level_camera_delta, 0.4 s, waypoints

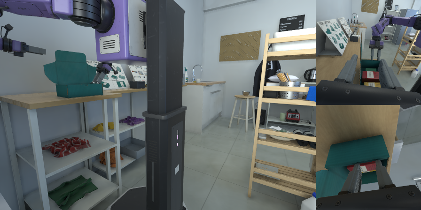R -408 24 1063, -36 82 -45, 79 0 -62, 35. L -640 -140 902, 66 12 74, 74 6 -67, 50. Base. Camera 975, 0 17 98, 100 0 0

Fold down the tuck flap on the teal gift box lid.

R500503501500500500501 L529504572502491482460 B500500500
